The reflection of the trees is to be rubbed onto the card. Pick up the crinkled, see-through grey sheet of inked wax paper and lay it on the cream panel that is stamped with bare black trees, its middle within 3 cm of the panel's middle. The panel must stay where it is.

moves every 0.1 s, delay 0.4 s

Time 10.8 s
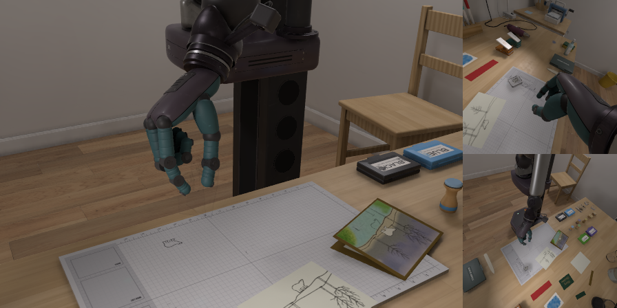C526 R497572373521594472420500440007t515531624i515563625m507543573r490540565l478539559e518462467

R549515474501490501500e507526478
R536527481e513530478
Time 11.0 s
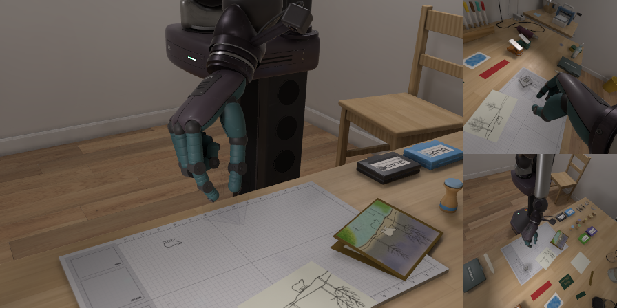C526 R509571366522594475425500434007t515531624i515563625m507543573r490540565l478539559e518463465

R523536489e517531481
R511535496e516527486
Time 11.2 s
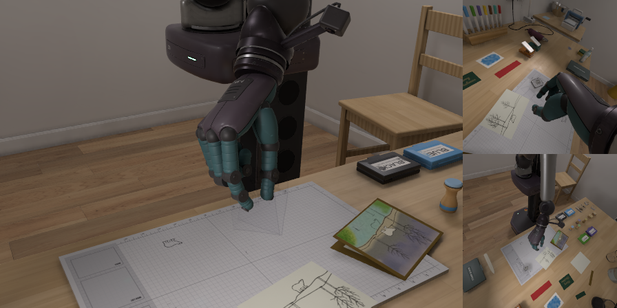C526 R516571362523595477428500430007t515531624i515563625m507543573r490540565l478539559e518467462

R504528499e513521491
R500518500500500500500e509514495
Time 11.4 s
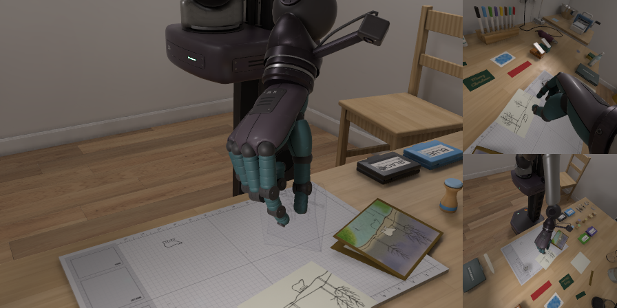C526 R526576356523595480433500426007t515531624i515563625m507543573r490540565l478539559e520472458

R500510501e505509496
R500504501
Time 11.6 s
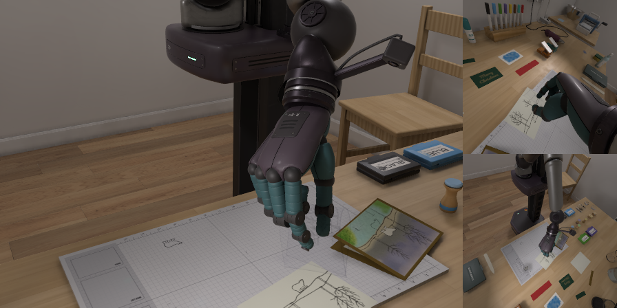C526 R528581355523595480434500425007t515531624i515563625m507543573r490540565l478539559e523477455

hold
hold
